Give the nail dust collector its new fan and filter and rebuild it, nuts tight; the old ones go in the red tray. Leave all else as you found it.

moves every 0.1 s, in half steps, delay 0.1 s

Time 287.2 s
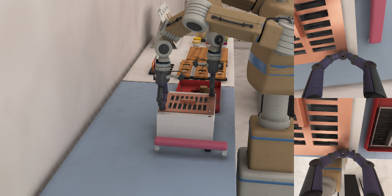C520 R574664714500600500538500592016t500484644i500516645e571559755 L520664676500600500451500413016t500517645i500484645e548568635

R504496498500610500500 L502496500500610500500e500504502
R504496498500610500500 L502496500500610500500
R504496498500610500500 L502496500500610500500t500474487i500537479e500504502
R504496498500610500500 L504496500500610500500
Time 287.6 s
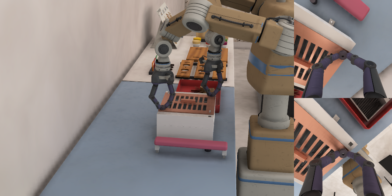C520 R574664714500600500594500534016t500484644i500516645e570561756 L520664676500600500402500478016t500516645i500483646e549567635

R504496498500612500500e498510506 L504496500500610500500e500504502
R504496498500610500500 L504496500500608502500e498508500
R504496498500610500500 L502496498502610500500t500475488i500536480e498506498
R502496498500610500500 L502496500500610500500
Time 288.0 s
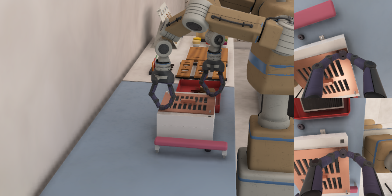C520 R574664714500600500588500452016t500484644i500516645e569564758 L520664676500600500418500558016t500516645i500483646e548568635

R502496498500610500500 L502496500500610500500i500535480e502502506
R502496498500610500500 L504496500500612500500t500476488e500508504
R502496498500610500500 L502498498500610500500e498506498
R502496498500612500500 L502496498500612500500t500477489i500534481e500504502
